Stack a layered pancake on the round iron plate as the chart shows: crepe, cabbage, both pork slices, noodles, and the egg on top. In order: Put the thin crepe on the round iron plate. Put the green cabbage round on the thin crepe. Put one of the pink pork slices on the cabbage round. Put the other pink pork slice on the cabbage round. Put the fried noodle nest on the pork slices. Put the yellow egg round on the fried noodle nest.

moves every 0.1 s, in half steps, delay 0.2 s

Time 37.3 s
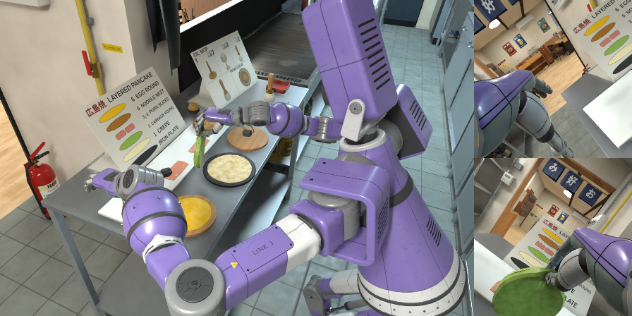C537 R472659496444582513420442519001t515539623i520555625m504556625r487550622e584662510 L420657414472594519578534447096t515512623i521394624m504394625r487393622e486625324

hold
R506502501500494500500
R511504502500486500500
R519508506500476500500
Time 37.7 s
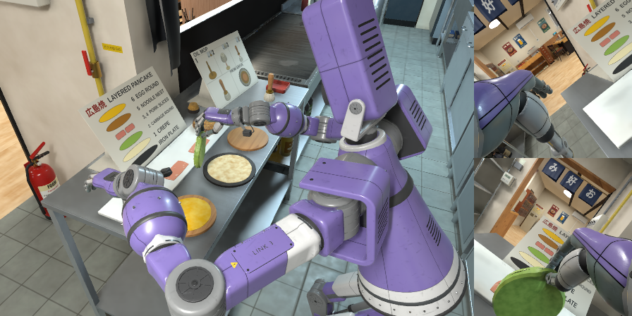C537 R472659496444582512420442518001t515539623i520555625m504556625r487550622e584662511 L420657414472594519578534447096t515512623i521394624m504394625r487393622e486625324

R525510507500468500500
R527512508500464500500
R529512506500462500500
R530514508499462498500
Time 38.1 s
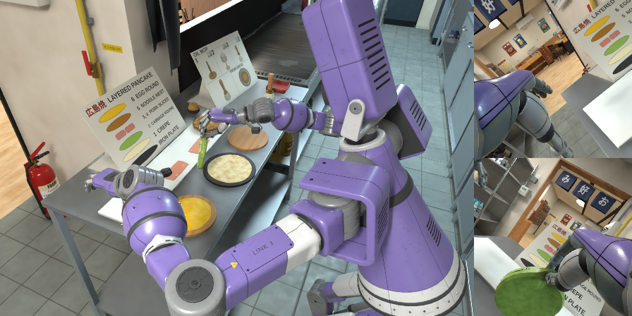C537 R477661497443582500418443500001t515539623i520555625m504556625r487550622e594656517 L420657414472594519578534447096t515512623i521394624m504394625r487393622e486625324

R529512509499464498500
R525516511498474501500
R525520511498482501500
R529530509
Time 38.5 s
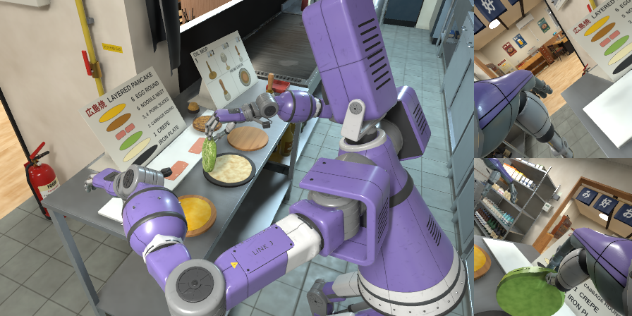C537 R483664498444582488420443482001t515539623i520555625m504556625r487550622e600648521 L420657414472594519578534447096t515512623i521394624m504394625r487393622e486625324

R533536509
R541538510
R548534513
R552536515
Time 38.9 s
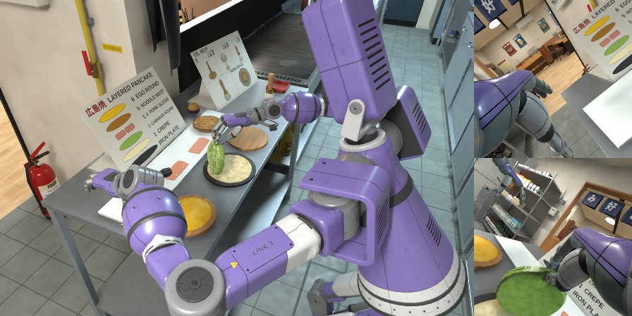C537 R489670500445582484421443478001t515539623i520555625m504556625r487550622e607646522 L420657414472594519578534447096t515512623i521394624m504394625r487393622e486625324

R552538515
R545542512
R540544511
R531544510
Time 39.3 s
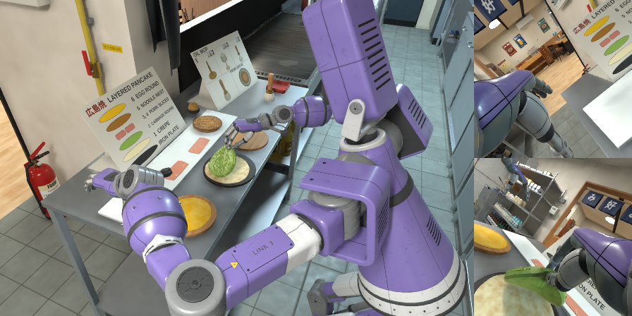C537 R501679503445582484421443478001t515539623i520555625m504556625r487549622e619647520 L420657414472594519578534447096t515512623i521394624m504394625r487393622e486625324

R527542508
R522538507
R521538505
R519538506e514516488
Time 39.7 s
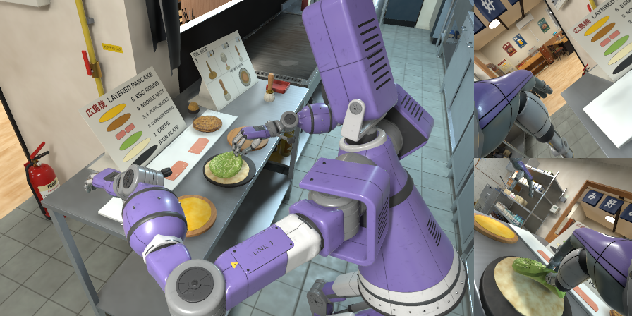C537 R506687505445582484421443478001t515539623i520555625m504556625r487549622e624650518 L420657414472594519578534447096t515512623i521394624m504394625r487393622e486625324

R518534504i500492497
R511518505t501508498i500494498m500497499r500502500
R506508501t501500500i500500499m500501500r500507500
R503500500t500496501i500504500m500503500r500510500
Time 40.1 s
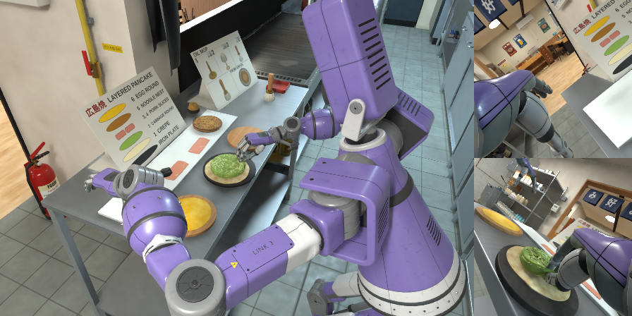C537 R510694506445582484421443478001t515539623i521555625m504556625r487550622e627654515 L420657414472594519578534447096t515512623i521394624m504394625r487393622e486625324

R503498500t500496501i500504500m500504500
Rt500494500i500506500m500506500r500507500
R503498500t500496500i500503500m500503500r500503500
R503498500t500495500i500505500m500505500r500505500
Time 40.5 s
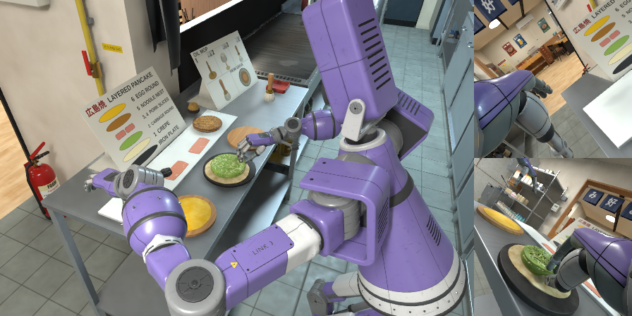C537 R511694506445582484421443478009t515535624i521559625m504559625r487559622e627654515 L420657414472594519578534447096t515512623i521394624m504394625r487393622e486625324

R503498500
hold
hold
hold
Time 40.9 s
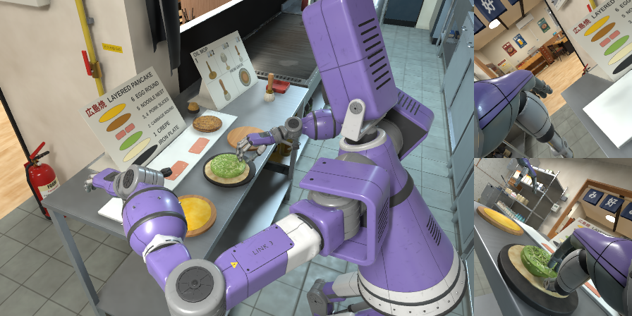C537 R511694506445582484421443478021t515529624i521565625m504565625r487565622e628653515 L420657414472594519578534447096t515512623i521394624m504394625r487393622e486625324

R510498503t500497500i500503500m500502500r500503500
R519498506
R525496507t500495500i500505500m500505500r500505500
R522494507t501497500i500502500m500503500r500502500
R519490506500500497500t501496500i500504500m500504500r500504500
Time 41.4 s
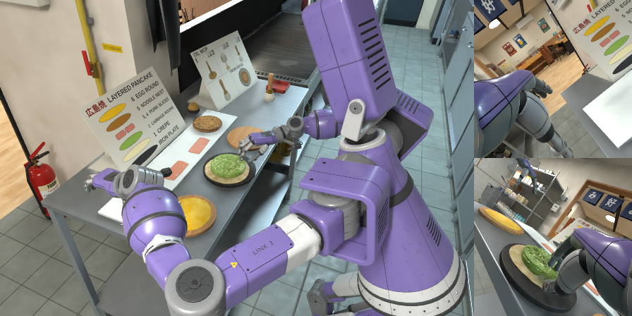C537 R514693507445582484421443478025t514527624i521567625m504567625r487568622e630653515 L420657414472594519578534447096t515512623i521394624m504394625r487393622e486625324

R512484504503498493500i500502500
R507470503506498484500t500496500i500504500m500504500r500504500
R500456500505500477500
R480458497505508477500t500495500i500504500m500504500r500504500
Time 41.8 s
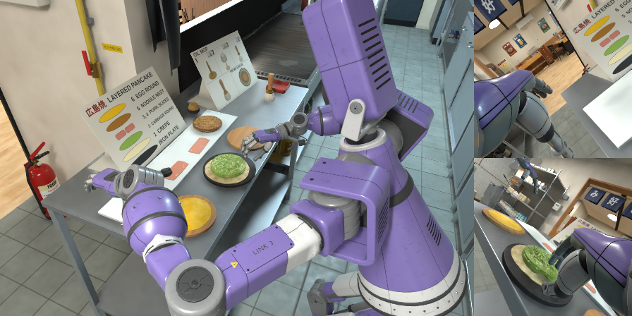C537 R518690508450585485418448476034t515522624i521572625m504572625r487572622e632646517 L420657414472594519578534447096t515512623i521394624m504394625r487393622e486625324

R459470490504514478500
R434480483502522482500t500495500i500505500m500505500r500505500
R410488480502528482500
R396494478501532484500t500496500i500504500m500504500r500504500
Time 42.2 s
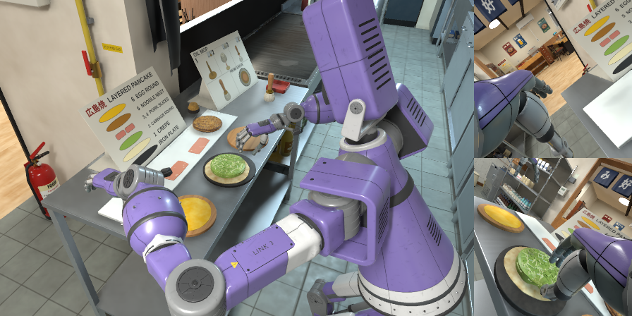C537 R512683507462592491410461480043t515518624i521575625m504576625r487576622e627640520 L420657414472594519578534447096t515512623i521394624m504394625r487393622e486625324

R393494477501534484500t500496500i500503500m500503500r500503500e371548491
R389498475501536484500t500496500i500504500m500504500r500504500e361540481
R392502476503534483500t500496500i500504500m500504500r500504500e360528469
R393506473503534483500t500496500i500504500m500504500r500504500e360518455
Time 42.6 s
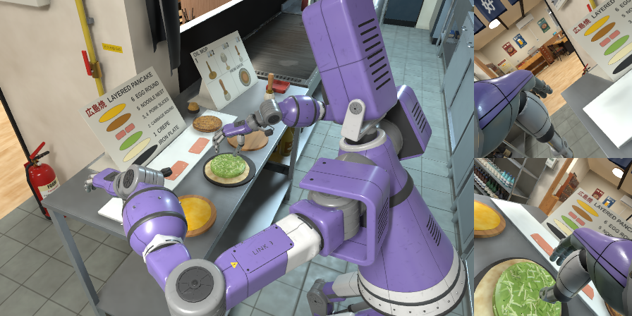C537 R491682502473596499404473501052t515513624i521580625m504581625r487581622e604649521 L420657414472594519578534447096t515512623i521394624m504394625r487393622e486625324

R394512475503532483500t500496500i500504500m500504500r500504500e363508445
R397516475501532484500t500496500i500504500m500504500r500504500e369498436
R401516474501530484500t500496500i500504500m500504500r500504500
R416512478501526487500t500496500i500504500m500503500r500504500
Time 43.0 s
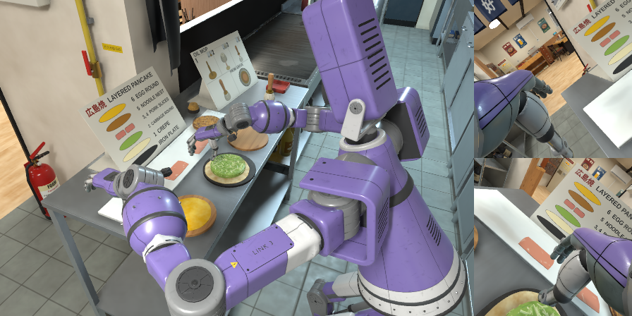C537 R467684497487599505405486527063t515508624i521586625m504586625r487587622e568652509 L420657414472594519578534447096t515512623i521394624m504394625r487393622e486625324

R442512484500518490500m500502500
R469510490501510494500i500501500
R487506495500504497500
hold
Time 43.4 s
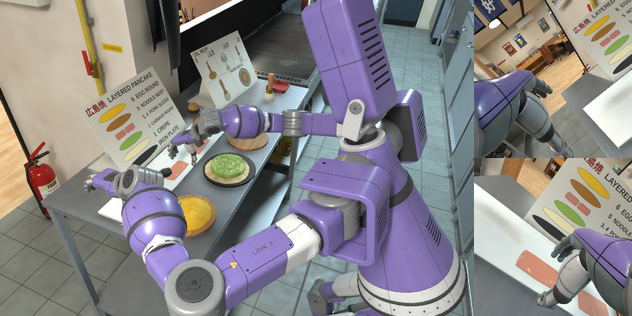C537 R454686494495600507409493540070t515504624i521590625m504589625r487590622e552649498 L420657414472594519578534447096t515512623i521394624m504394625r487393622e486625324

hold
hold
hold
R498520501m500501500
R496538501t500499500i500501500
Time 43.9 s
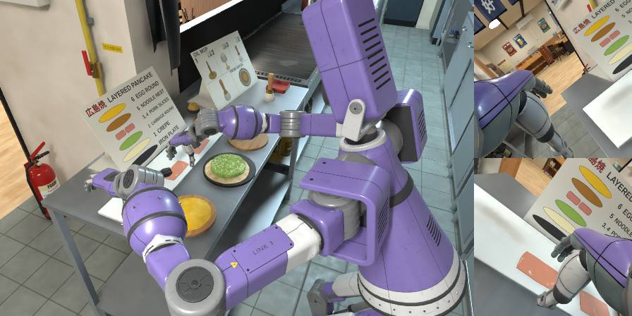C537 R453686494496600507409493540070t515504624i521590625m504589625r487590622e551649497 L420657414472594519578534447096t515512623i521394624m504394625r487393622e486625324

R496548501
R496544501
R497538500
R500528500t500502500i500497500m500498500r501498500
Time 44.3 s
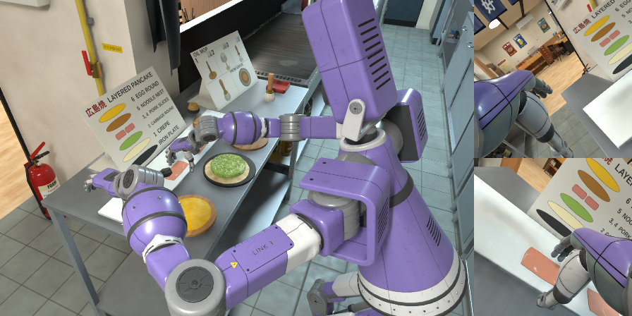C537 R452694494496600507409493540072t515503624i521590625m504590625r487590622e551651495 L420657414472594519578534447096t515512623i521394624m504394625r487393622e486625324

R502516499t500505500m500499500
R504506499501500502500t500502500m500498500r500498500
R508506497t500501500m500499500r500495500
R508506497501500502500t500505500i500495500m500497500r500494500
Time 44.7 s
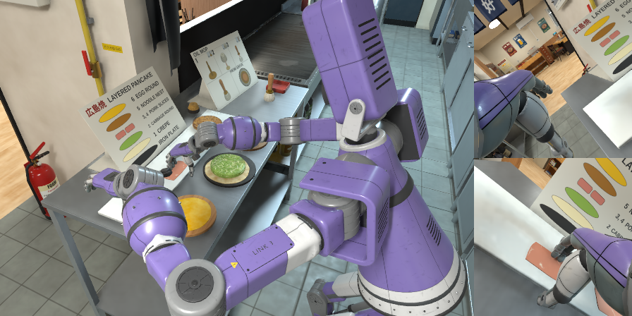C537 R452698494495600507409492540068t515506624i521590625m504589625r488589622e551654494 L420657414472594519578534447096t515512623i521394624m504394625r487393622e486625324

R508504497t500505500i500494500m500495500r500497500
R508504497500500500500i500494500r500496500
R508504497500500500500t500504500i500494500m500495500
R509504499501500502500t500504500i500494500m500495500r500495500
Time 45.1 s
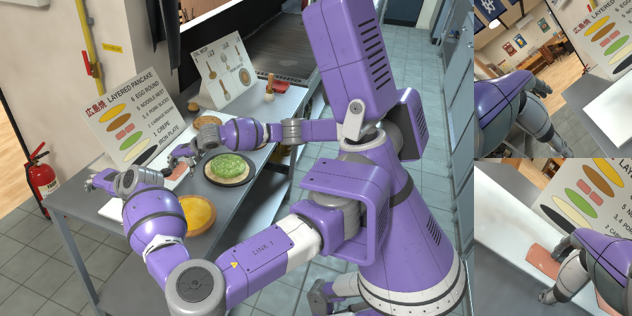C537 R453698493493599508409490540061t515510624i521587625m504586625r488584622e553655495 L420657414472594519578534447096t515512623i521394624m504394625r487393622e486625324

R509504499t500504500i500494500m500495500r500496500
R508504497501500502500t500504500i500494500m500495500r500495500
R508504497t500504500i500494500m500495500r500496500e509500509
R508506497500500503500t500504500m500495500r500495500
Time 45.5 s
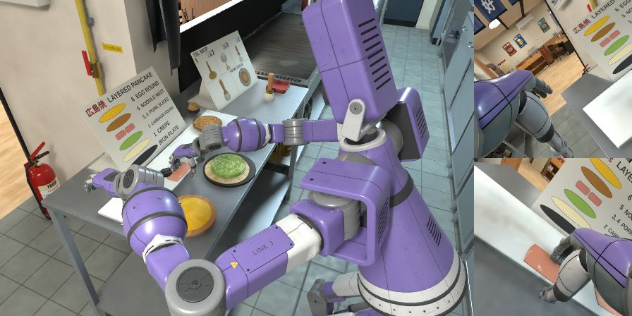C537 R454698493491599509409488540051t515515624i521582625m504581625r488578622e555656496 L420657414472594519578534447096t515512623i521394624m504394625r487393622e486625324

R509506499502502506500t500504500i500495500m500495500
R508506497504500509500t500504500i500493500m500495500r500496500
R508508497505500511500t500504500i500495500m500495500
R508506497505500511500t500504500i500493500m500495500r500495500
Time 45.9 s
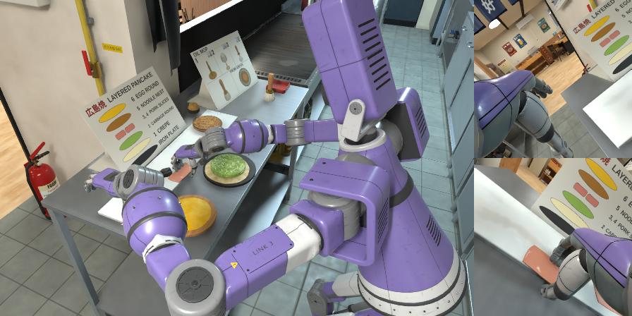C537 R455698492487599511410484540043t515519624i521578625m504577625r488573622e557657497 L420657414472594519578534447096t515512623i521394624m504394625r487393622e486625324

R508506497504500509500t500504500i500495500m500495500
R508504497503500508500t500504500i500495500m500495500r500495500
R506504498503500508500t500504500i500495500m500495500
R504504499t500504500i500495500m500495500r500496500
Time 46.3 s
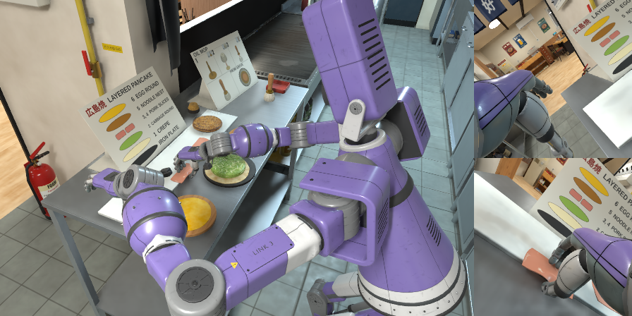C537 R457699492478597515412474539032t515524624i521572625m504571625r488567622e561661499 L420657414472594519578534447096t515512623i521394624m504394625r487393622e486625324

R503504500502500503500t500504500i500495500m500495500
R500504500t500504500i500494500m500494500
Rt500501500i500499500m500499500r500498500
Rt500506499i500496499m500497499r500497500
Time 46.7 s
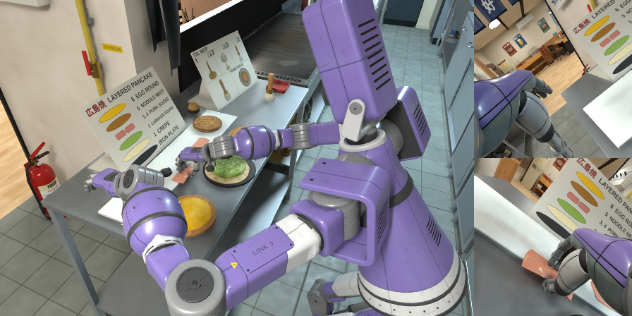C537 R457699492475595516412471538023t515529625i521567626m504567626r488564622e562662499 L420657414472594519578534447096t515512623i521394624m504394625r487393622e486625324

Rt501511497i500493498m500495498r500496500
Rt501513496i500491498m500494498
hold
R498502501497502492500t500502500i500495499m500499500
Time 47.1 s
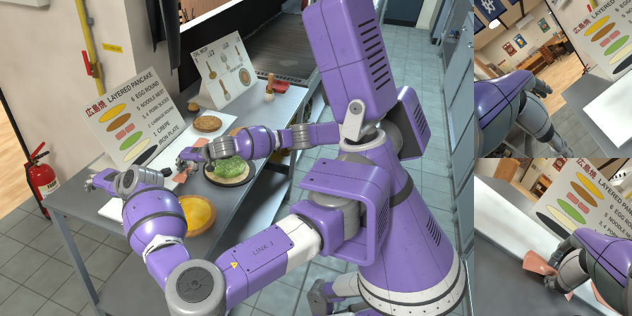C537 R457699492475595516412471538013t516537623i521565625m504564625r488560622e562662499 L420657414472594519578534447096t515512623i521394624m504394625r487393622e486625324

R497502502494502485500t500499501r500499500
R493500505488500476500t500500501i500497499m500499500
R492500506486500470500t500502499i500496499m500498500r500498500
R490500507487500468500t500504499i500495499m500498500
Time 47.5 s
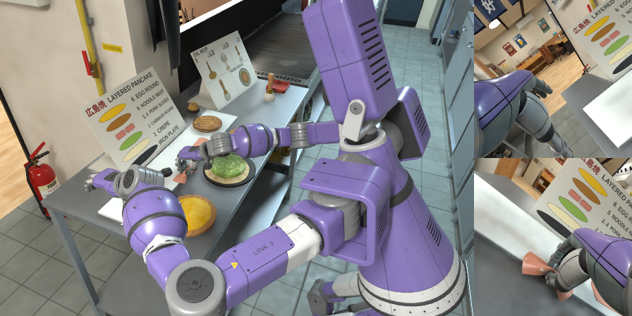C537 R456698492481597514411477540006t516540622i521561625m504561624r488559622e560660498 L420657414472594519578534447096t515512623i521394624m504394625r487393622e486625324

R491502504487500468500
R495502503489500474500t500500501i500499500r500499500
R498504501493500483500t499500500i500499500m500499500r500499500
R500504500496500491500t500502499i500498500r500498500
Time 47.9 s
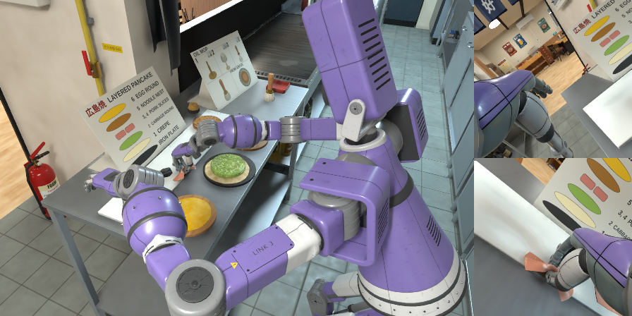C537 R455697492503600504409501541001t516542622i521558624m504559624r488557622e551653495 L420657414472594519578534447096t515512623i521394624m504394625r487393622e486625324

Rt500504499i500497500m500498500
Rt501505498i499496499
hold
Rt501505499i500495499m500498500r500499500
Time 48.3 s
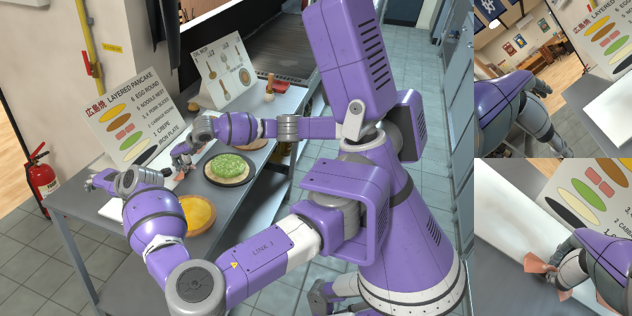C537 R455697493508600501409507541000t516542622i521557624m504558624r488555622e548650493 L420657414472594519578534447096t515512623i521394624m504394625r487393622e486625324

hold
R503500500t501505498
R503490500t501507498m500498499r500499500e500488507
R500472500498500501500i499494498r500498500
R500450500499500506500m500498499
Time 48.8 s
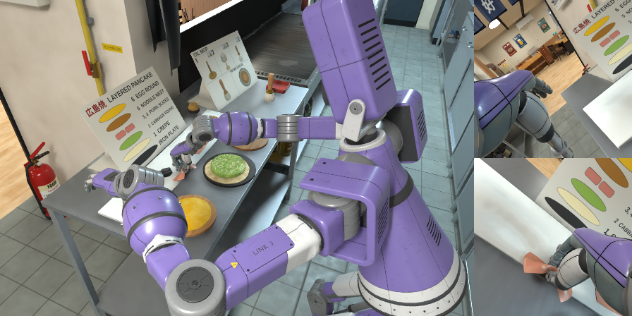C537 R455697492508600501409507541000t516542622i521557625m504557625r488554622e548650493 L420657414472594519578534447096t515512623i521394624m504394625r487393622e486625324

R508438504499500508500
R525426514498496511500
R547434525497492510500m500498500
R572456540499488506500
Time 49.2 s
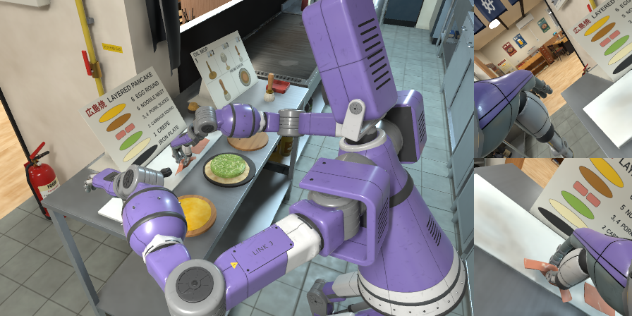C537 R457684493503600501408502540000t515543623i521557625m504556624r488552622e552647499 L420657414472594519578534447096t515512623i521394624m504394625r487393622e486625324

R588482548498486501500
R592498550499484498500t501507497i500493498e594506561
R583508544499486498500e585502548
R560510533499490498500
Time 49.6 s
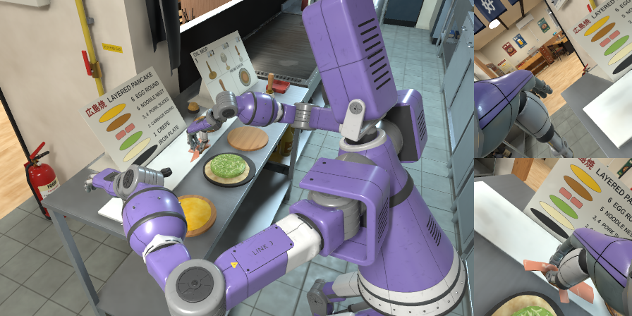C537 R473678503500600500405500531000t515543623i521557625m504555625r488552622e568648511 L420657414472594519578534447096t515512623i521394624m504394625r487393622e486625324

R537508521499494498500m500498499r500499500
R516506508
hold
hold
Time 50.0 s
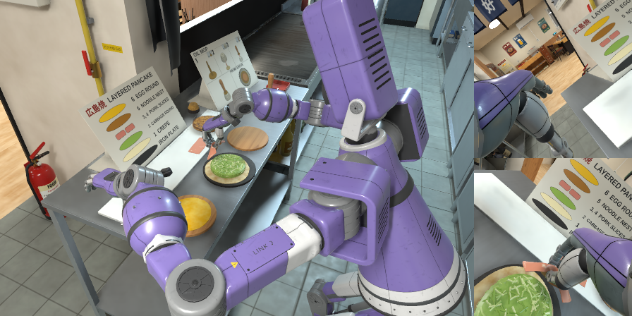C537 R482680507500600500403500526000t516543622i521557625m504555624r488552622e577648516 L420657414472594519578534447096t515512623i521394624m504394625r487393622e487625324

hold
hold
hold
hold
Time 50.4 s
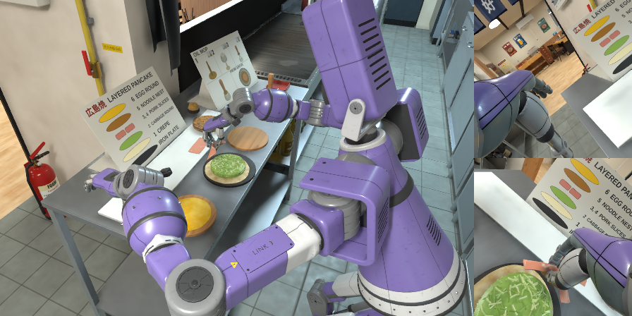C537 R482680507500600500403500526000t515543622i521557625m504555624r488552622e578648516 L420657414472594519578534447096t515512623i521394624m504394625r487393622e486625324

hold
hold
hold
hold
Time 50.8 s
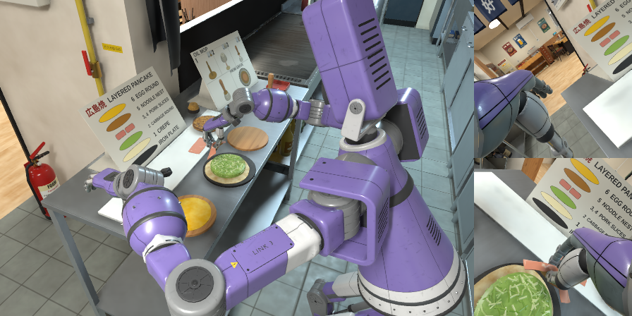C537 R482680507500600500403500526000t515543622i521557625m504555624r488552622e578648516 L420657414472594519578534447096t515512623i521394624m504394625r487393622e486625324

hold
hold
hold
hold
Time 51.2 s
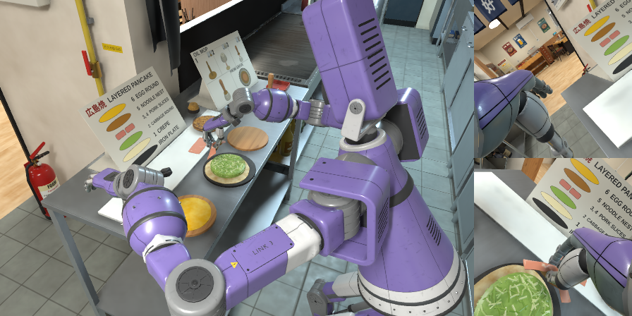C537 R482680507500600500403500526000t515543622i521557625m504555624r488552622e578648516 L420657414472594519578534447096t515512623i521394624m504394625r487393622e486625324

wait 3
R503514498
R509528496
R515534494
R519532492
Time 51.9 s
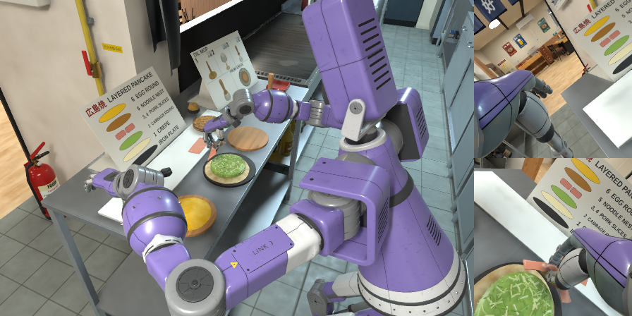C537 R483683507500600500403500526000t515543622i521557625m504555624r488552622e579650516 L420657414472594519578534447096t515512623i521394624m504394625r487393622e486625324

R520528491
R520526491
R520522491
R519518492t501507498
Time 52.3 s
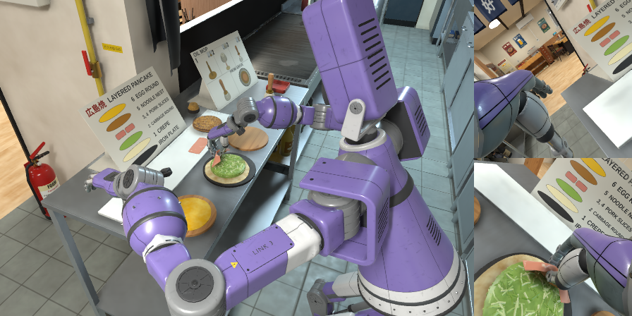C537 R487688505500600500403500526000t515543622i521557625m504555624r488552622e582652516 L420657414472594519578534447096t515512623i521394624m504394625r487393622e486625324

R514510495t500504499i499495499m500499500r500502500
R508504497t500497501i500499500m500503501r500506500
R503500498t500492502i500502500m500504501r500508500
R503498498
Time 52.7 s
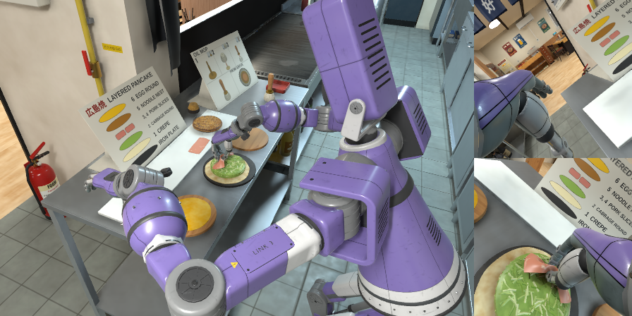C537 R490691504500600500403500526000t515542623i521557625m504555625r488554622e586654516 L420657414472594519578534447096t515512623i521394624m504394625r487393622e486625324

Rt500490501i500506500m500505500r500506500
R503498500t500495500i500504500
hold
hold
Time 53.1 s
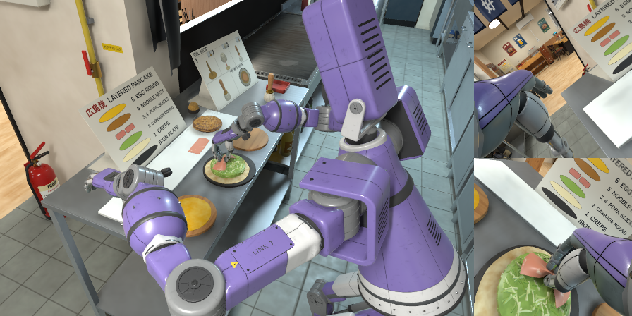C537 R491691503500600500403500526013t515533625i521561625m504560625r488561622e586654516 L420657414472594519578534447096t515512623i521394624m504394625r487393622e486625324

hold
R503498498t500497500i500503500m500503500r500503500
R507496495
R508494497t500495500i500505500m500505500r500505500
R508494497t500498500i500502500m500502500r500502500
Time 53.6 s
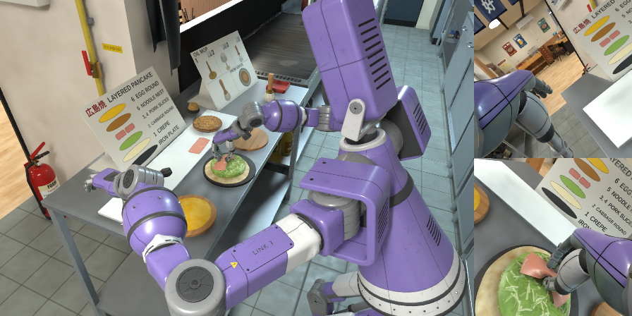C537 R491690503500600500403500526018t515530624i521563625m504564625r488564622e587654516 L420657414472594519578534447096t515512623i521394624m504394625r487393622e486625324

R508494497t500495500i500505500m500505500r500505500
R507494495t500498500i500502500m500502500r500502500
R506490498t500495500i500504500m500504500r500504500
R506482498t500498500
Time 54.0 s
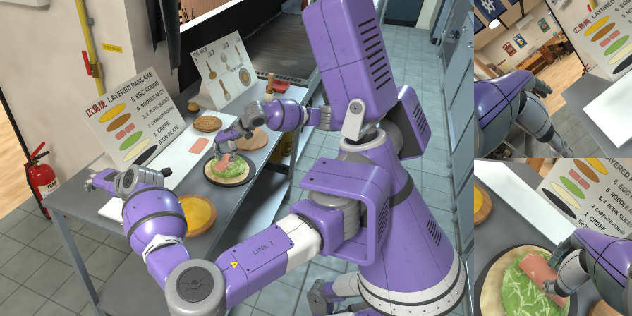C537 R493689503500600500403500526027t515526624i521568625m504568625r488569622e588653517 L420657414472594519578534447096t515512623i521394624m504394625r487393622e486625324

R503468500t500495500i500505500m500505500r500505500
R499458506t500498500i500502500m500502500r500502500
R488462521501502502500t500495500i500505500m500505500r500505500
R476478539504504502500t500497500i500502500m500502500r500502500
